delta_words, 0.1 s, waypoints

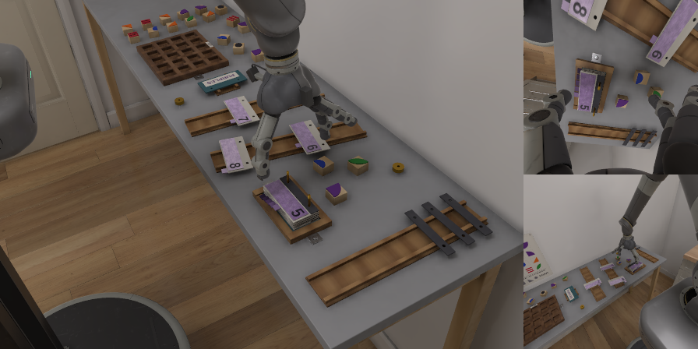R 23 614 776, 9 99 -5, 78 -4 62, 138, tips 0 -82 176, 30 125 157, 0 79 179, -30 124 157. Camera 723, -4 66 75, 100 7 0

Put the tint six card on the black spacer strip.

R right 26 up 1 away 75 ccw 26 tipleft 1 close 2t500501499i500499501m500499499r500500500
